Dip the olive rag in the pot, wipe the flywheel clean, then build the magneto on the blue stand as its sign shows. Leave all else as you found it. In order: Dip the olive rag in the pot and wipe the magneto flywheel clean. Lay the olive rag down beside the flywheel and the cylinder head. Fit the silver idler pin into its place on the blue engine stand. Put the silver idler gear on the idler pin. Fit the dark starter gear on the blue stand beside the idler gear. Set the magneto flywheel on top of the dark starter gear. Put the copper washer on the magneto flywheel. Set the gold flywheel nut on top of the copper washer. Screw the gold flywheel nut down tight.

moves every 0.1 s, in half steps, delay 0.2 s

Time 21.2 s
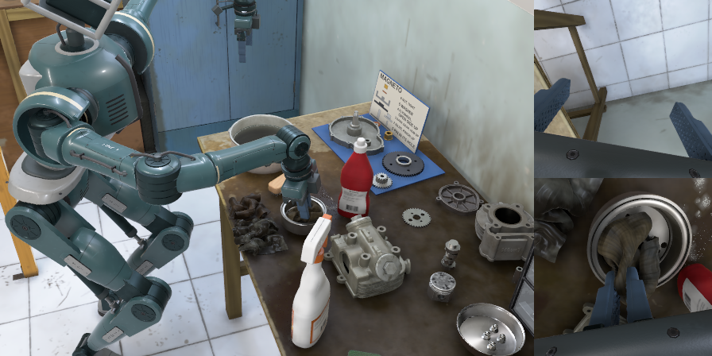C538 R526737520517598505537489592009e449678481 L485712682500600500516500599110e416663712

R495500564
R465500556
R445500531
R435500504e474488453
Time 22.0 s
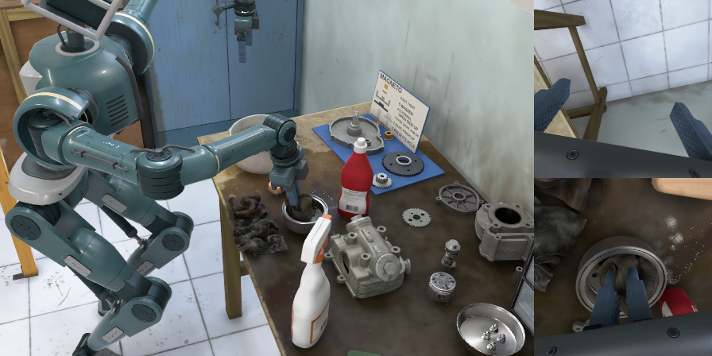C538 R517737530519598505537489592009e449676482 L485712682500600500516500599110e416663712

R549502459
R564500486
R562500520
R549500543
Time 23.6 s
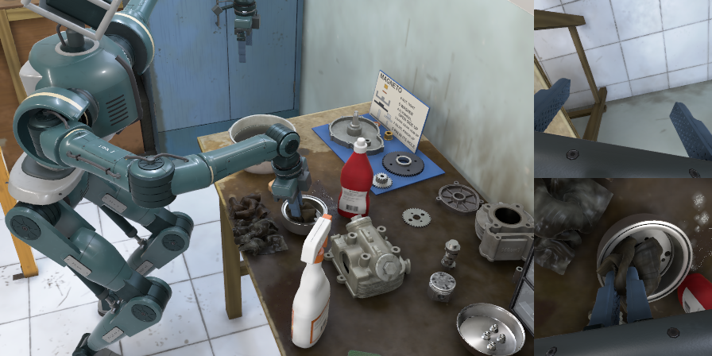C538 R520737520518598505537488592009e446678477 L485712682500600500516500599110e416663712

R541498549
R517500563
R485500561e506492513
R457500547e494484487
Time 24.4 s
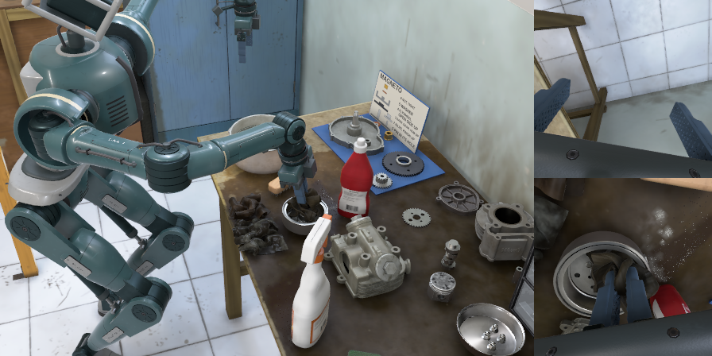C538 R521737533519598504537489592009e452676487 L485712682500600500516500599110e416663712

R507500437
R534502446502500501500
R555502469
R567500497
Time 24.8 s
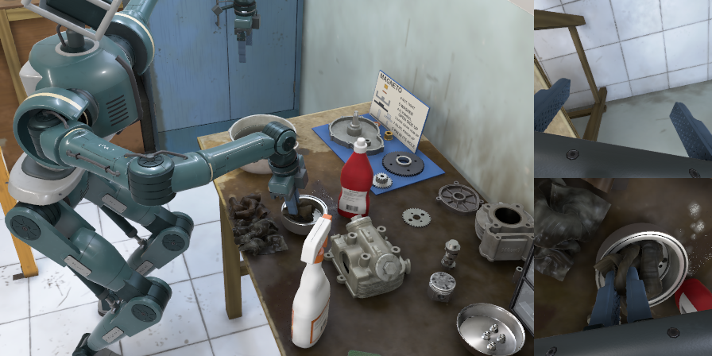C538 R518737522518598505537488592009e446676477 L485712682500600500516500599110e416663712

R557498529
R539500553
R508500562
R478500561
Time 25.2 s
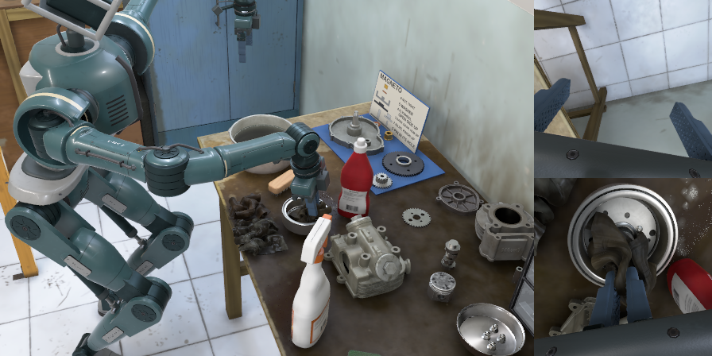C538 R530737523517598505537489592009e452678486 L485712682500600500516500599110e416663712

R453500542
R438500515
R438500483502500501500
R451500457
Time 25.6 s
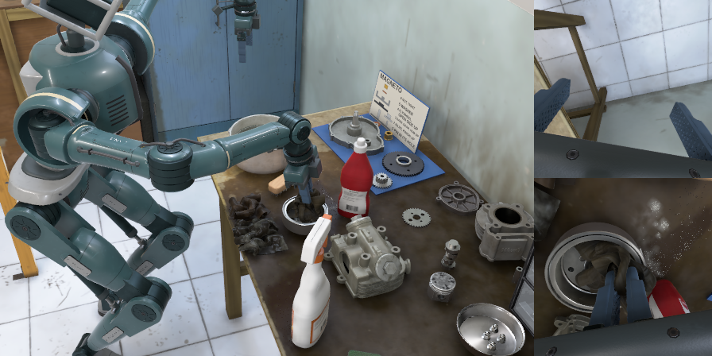C538 R524737534519598505537489592009e453677489 L485712682500600500516500599110e416663712

R480502440
R509502436
R541502450500500500500
R559500474
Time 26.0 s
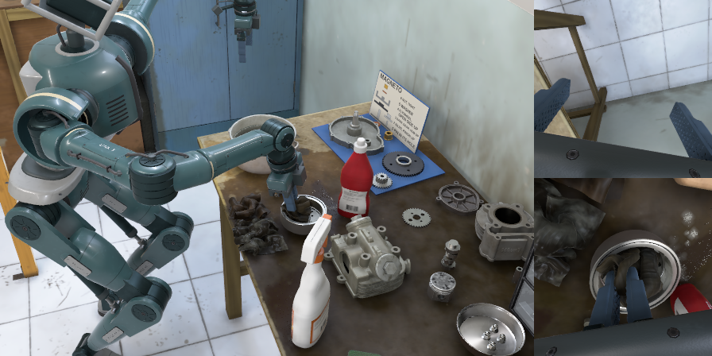C538 R517737524518598505537489592009e447677478 L485712682500600500516500599110e416663712

R563500507
R556500530
R536500526
hold
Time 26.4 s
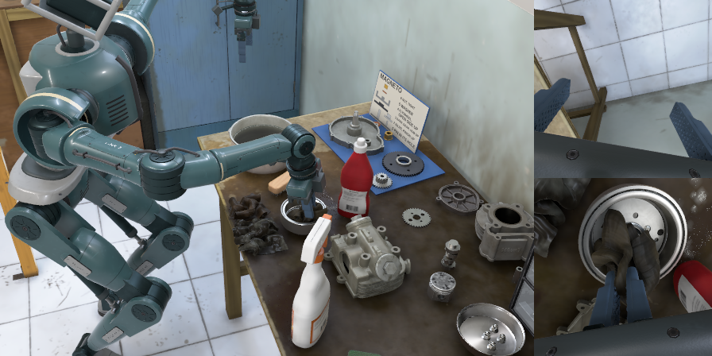C538 R528737521517598505537489592009e450678483 L485712682500600500516500599110e416663712

hold
R500502500
hold
hold
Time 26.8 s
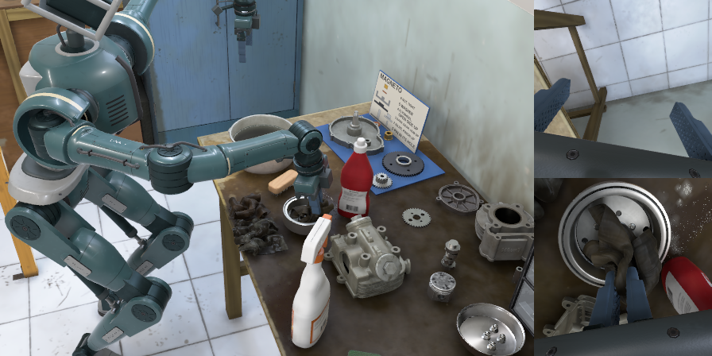C538 R531737523518598504537489592009e453678489 L485712682500600500516500599110e416663712

hold
R502476501
R501448498
R498422492
R492414482502500501500
R479432453500502507500
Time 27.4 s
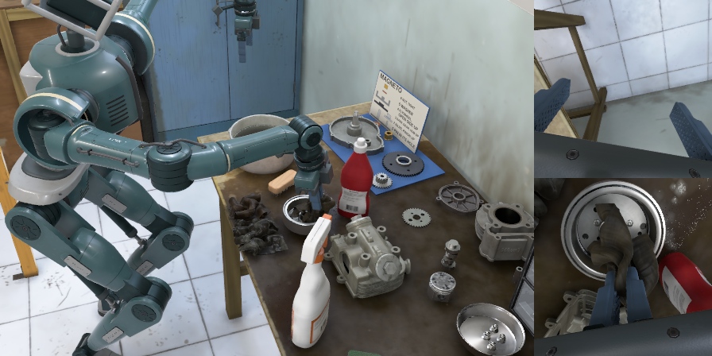C538 R531732523518598504537489592009e453676489 L485712682500600500516500599110e416663712

R465460424496502514500
R459484407496502519500e474484464
R458502406496500519500
R461524415495500516500
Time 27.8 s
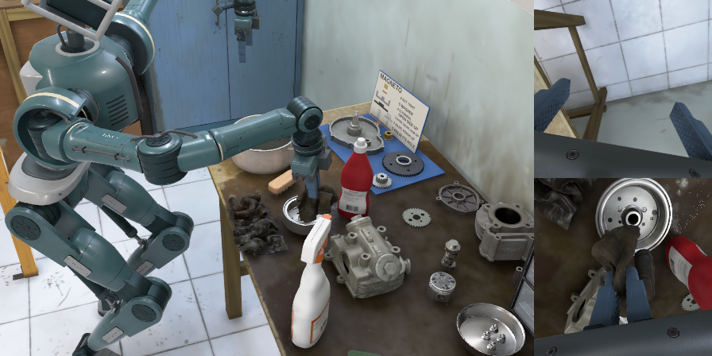C538 R528718516514599504538491592009e450670484 L485712683500600500516500599110e416663712

R468548431495502513500
R481566457
R492578482498500503500
R498582496
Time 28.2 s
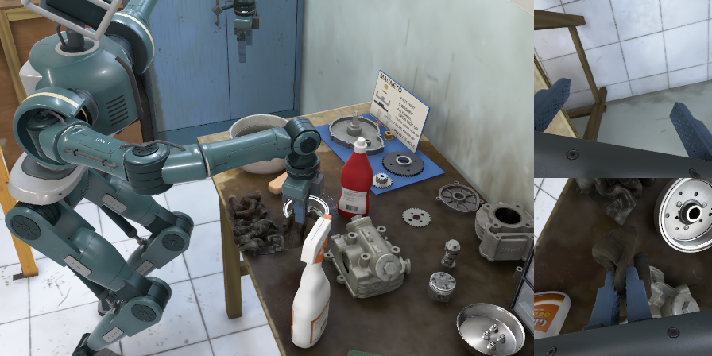C538 R519722496502600501539499592009e445671477 L485712682500600500516500599110e416663712

R500580500
R500564500
R500546500
R500524500
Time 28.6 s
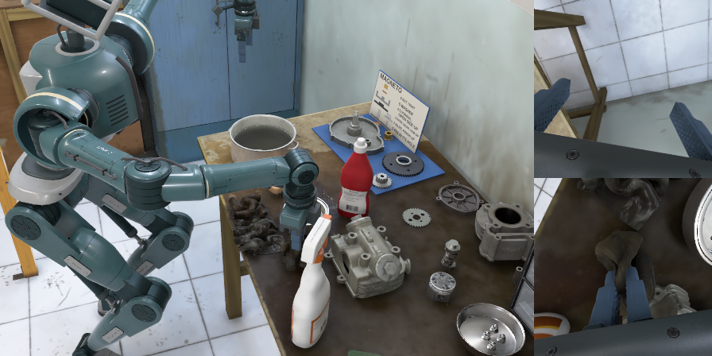C538 R517737493500600501538499592009e444678475 L485712682500600500516500599110e416663712

hold
hold
R500502500499502502531 L500500500500484500460
L500500500500468500460
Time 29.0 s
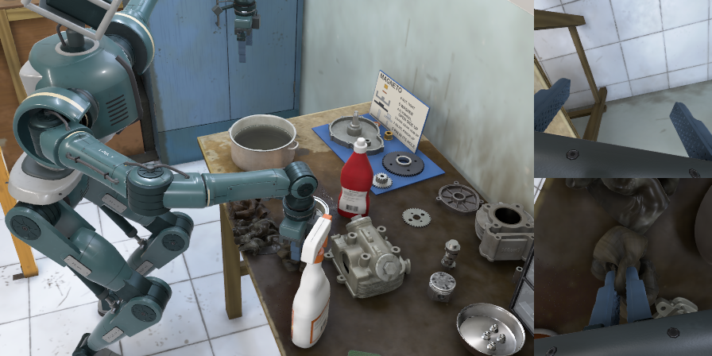C538 R517745493500600501538499592009e445681475 L485712682500600500516500599110e416663712

L500500500500464500460
R500496500 L500500500500464500460
R500474500 L500500500500462500460
R500446500 L500500500500462500460
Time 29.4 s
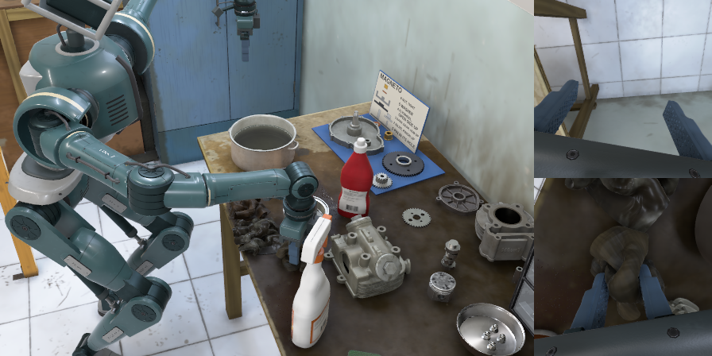C538 R517745493500600500539500592037e445681476 L485712682500600500498500600089e416662712

R498420499 L500500500500462500461
R496406500 L500500500500464500500
R479402500 L500500500500464500500
R457408498 L500500500500466500500
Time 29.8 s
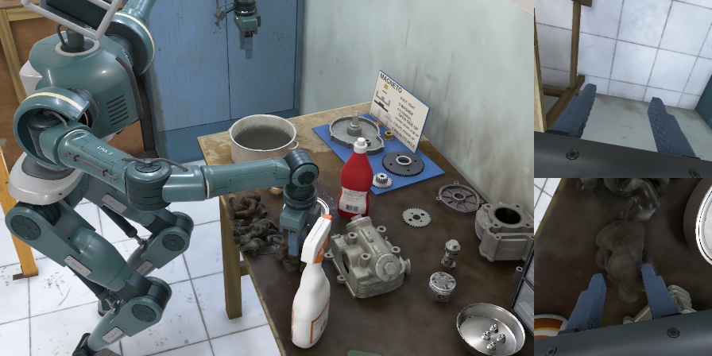C538 R517735493500600500539500592040e444677475 L485712682500600500469500595053e415660711

R430432494e447464453 L500498500500478500500
R411454494
R399472495
R396482495500500500500
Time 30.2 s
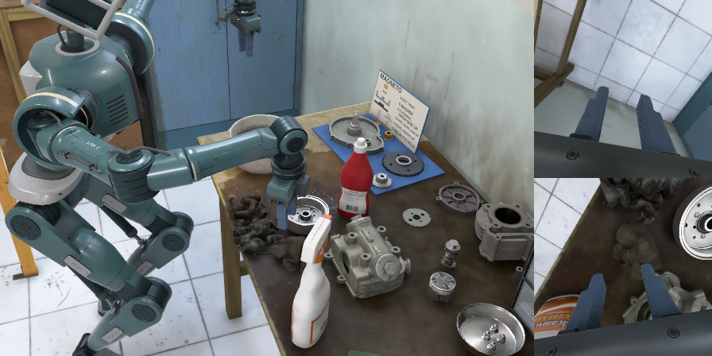C538 R509716493500600500539500592040e438668469 L485712682500600500449500586032e415659711

R395488494
R395488494
R399488495
R408490495
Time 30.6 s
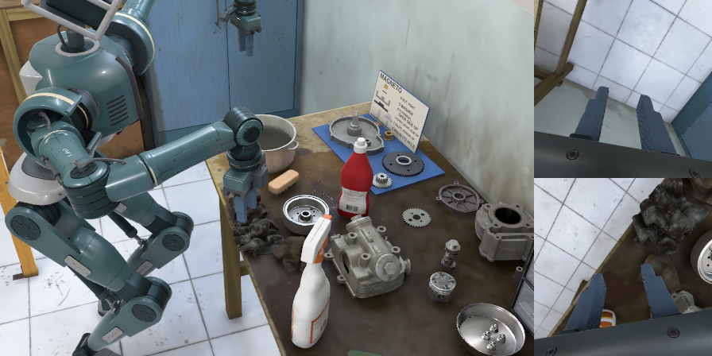C538 R490712492501600500539500592040e421668457 L485712682500600500448500586032e415659711

R430492497e447506481
R454494496e462498490
R478498499e480496495
R493500500e497504498
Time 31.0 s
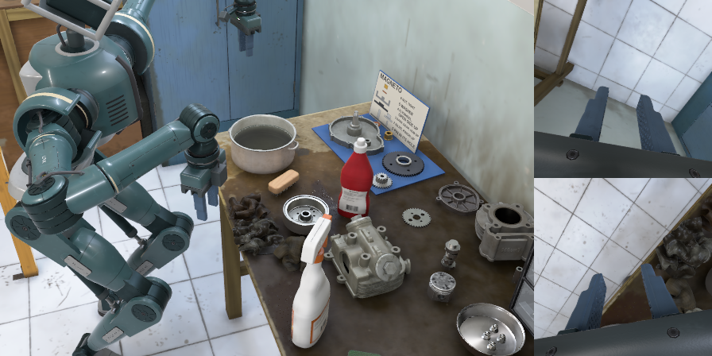C538 R468709491501600500539500592040e406670451 L485712682500600500448500586032e415659711

Re504504500
hold
hold
B503497497
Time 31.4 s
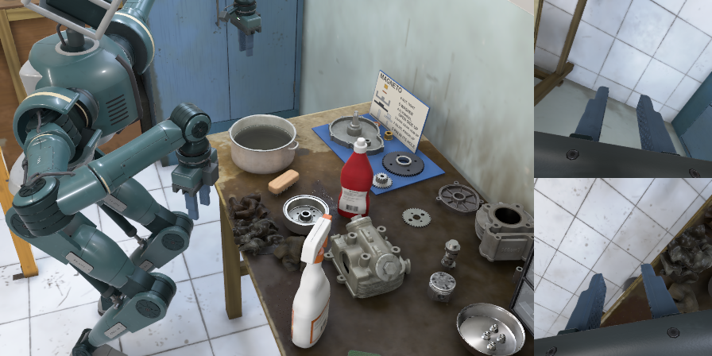C538 R465708491500600500539500592040e404670450 L485712682500600500448500586032e415659711

B509491492
B516485487
B522479482
B527473478
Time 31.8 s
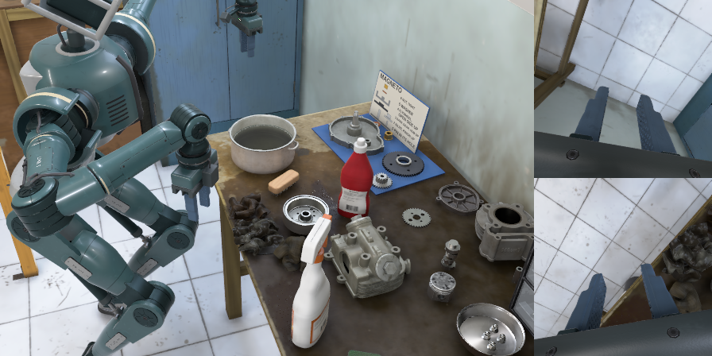C538 R465708488500600500540500592040e404670448 L487712680500600500449500586032e418659709

B531469475
B534466472
B535465470
B536464469
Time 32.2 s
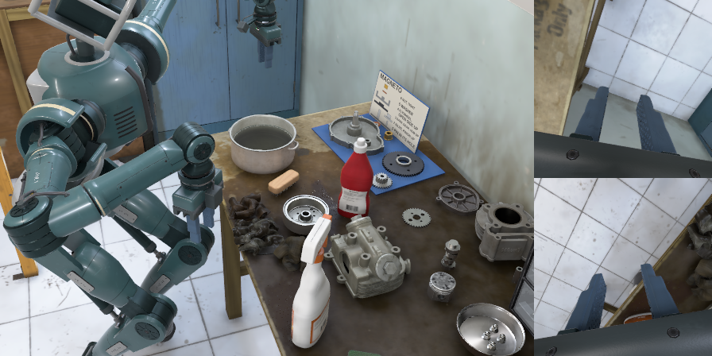C538 R468708473500600500545500589040e404670435 L499712664500600500454500589032e435659694

B536464470
B534466472
B531469474
B527473477
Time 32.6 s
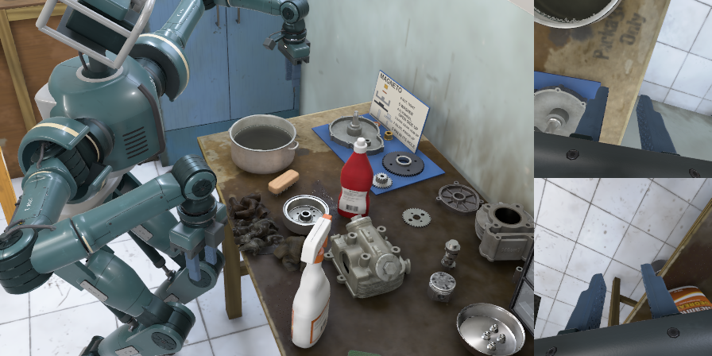C538 R471708445500600500554500584040e403670415 L521712631500600500463499593032e457659671

B522478481
B516483486
B510489491
hold
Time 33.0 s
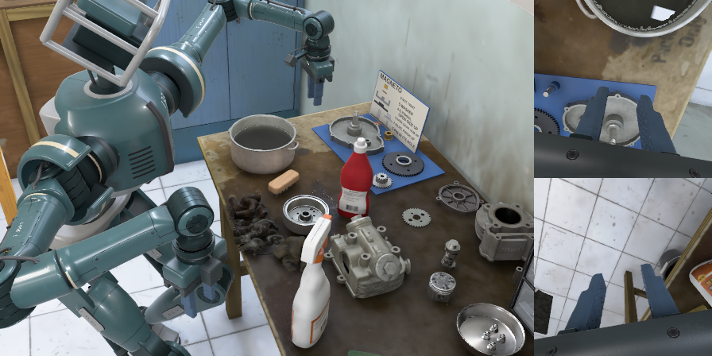C538 R471709425500600500559500580040e402670400 L534712607500600501470499595032e473659651

hold
hold
hold
hold
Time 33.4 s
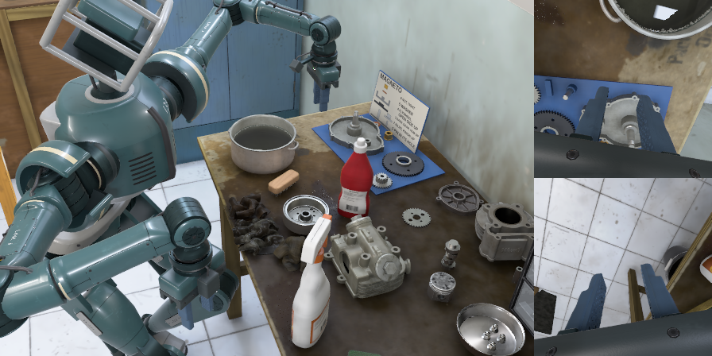C538 R470708421500600500561500579040e401670397 L537712602500600501471499596032e476659647

hold
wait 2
L501502503
L501504505497498501500
L502506508497494501500
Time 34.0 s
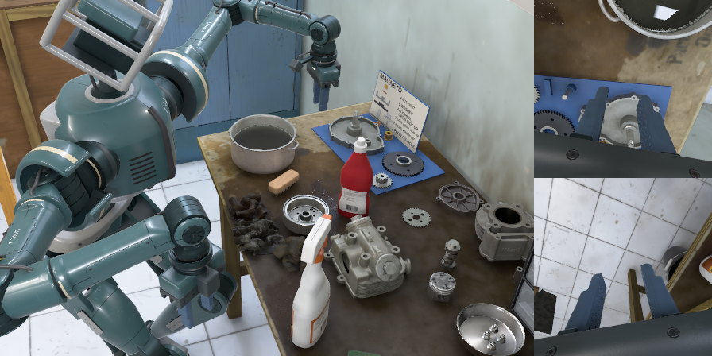C538 R470708421500600500561500579040e401670397 L537712602500600500471500596032e476659647

L503508511496492500500
L502512513495492501500
L504516514493490500500
L505520512492490502500e495526509
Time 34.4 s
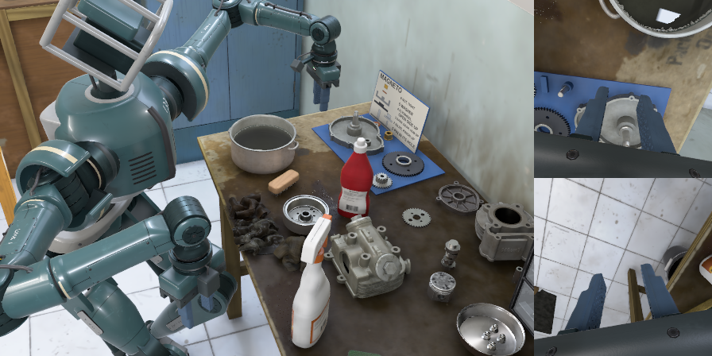C538 R470708421500600500561500579040e401670397 L537713604500600498467502594032e476661648

L505522512492490502500e497536510
L507526508491490504500e500536507
L509528505491490504500e504536505
L510532499491490504500e508538502
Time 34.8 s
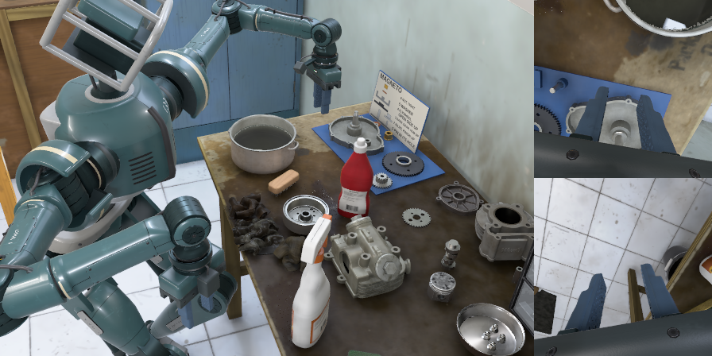C538 R470708421500600500561500579040e401670397 L538717606499600492461507592032e475667650

L511532493491492504500e514540499
L514532487491492504500e518538497
L516532481493494505500e522536494
L519532476494498503500e525536489
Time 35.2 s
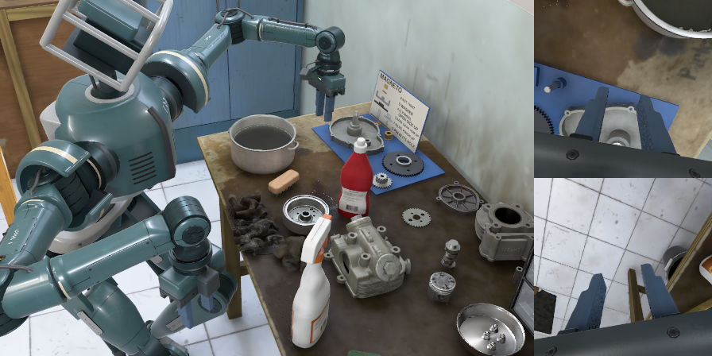C538 R470708421500600500561500579040e401670397 L540724606496599484454512588032e476675650

Re499500502 L520528470495500504500e530530485
Re499500502 L522524466e534524481
L526518464499502502500e537516480
L526514464502504501500e538512478
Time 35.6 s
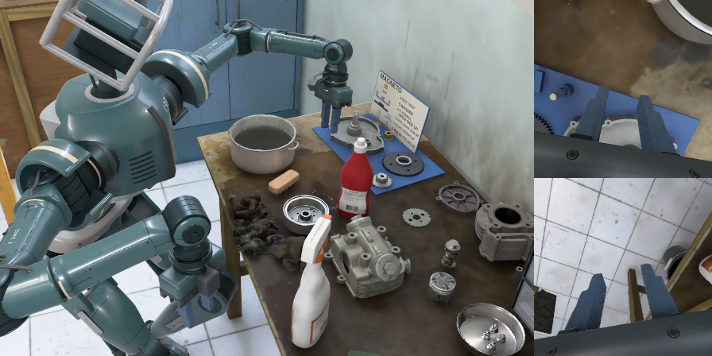C538 R470708421500600500561500579040e401670397 L544731600493598480452515586032e481682648

L526508464504504500500e539502476
L526502467505504499500e537496475
L526496471506504497500e537488475
L526494476508504498500e533488475
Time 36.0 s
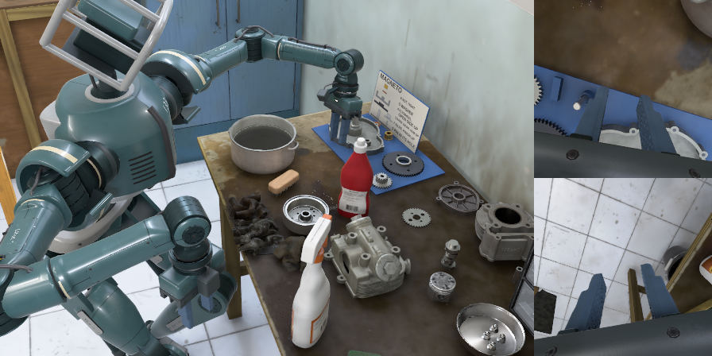C538 R470708421500600500561500579040e401670397 L550733592492598482454513588032e490685643

L526490478509502496500e530486476
Re502496501 L526488483512502495500e527480477
Re500502500 L523484488510502494500e522476478
L521482491510502494500e518476481
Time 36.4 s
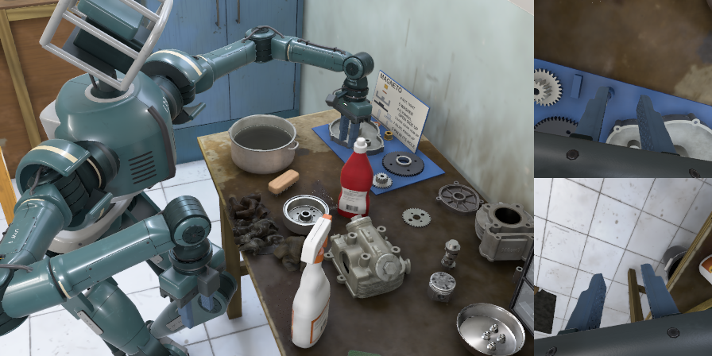C538 R470708421500600500561500579040e401670397 L556731587494599488456508590032e497682637

L519484495510502494500e514480485
L518484497509500496500e514484485
L513486498506500497500e509482489
L510490499505500496500
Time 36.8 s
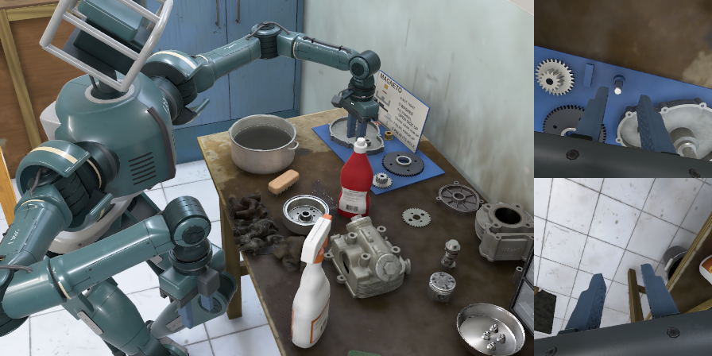C538 R470708421500600500561500579040e401670397 L560728585498600496458502591032e501677633

L506492501504500498500
hold
hold
hold
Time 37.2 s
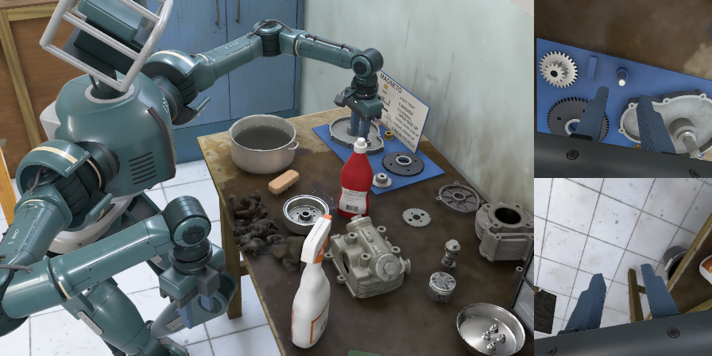C538 R470708421500600500561500579040e401670397 L562726585500600500458500591032e502675631

L501526498501500498500
L502550497
L501556498501500498500
L501548498
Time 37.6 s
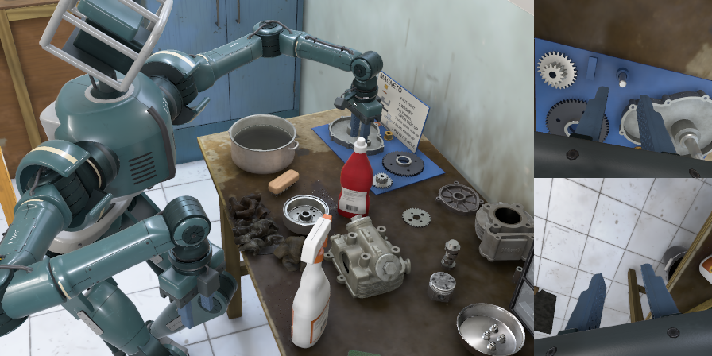C538 R470708421500600500561500579040e401670397 L562729585500600500458500591032e503675631

L500540500
L500534500
L500520500
hold
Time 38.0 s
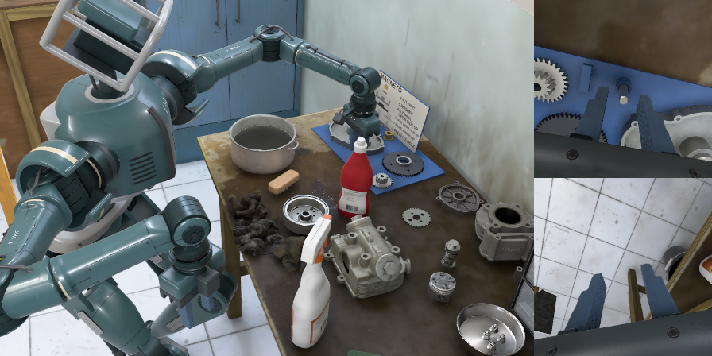C538 R470708421500600500561500579040e401670397 L562739585501600501458500591032e503678631

hold
L500498500500500500468
hold
hold
hold
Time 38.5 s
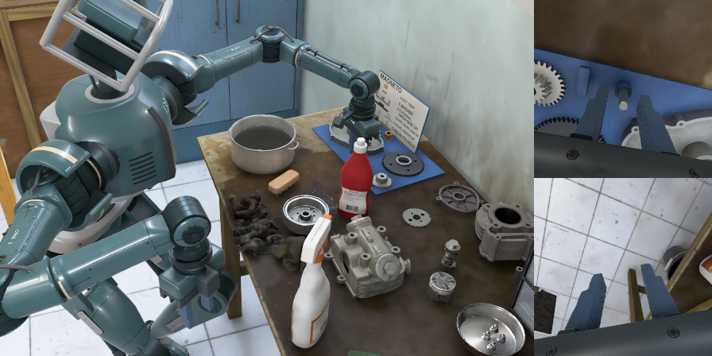C538 R470708421500600500561500579040e401670397 L562741585501600500458500591032e503679631

hold
hold
hold
hold
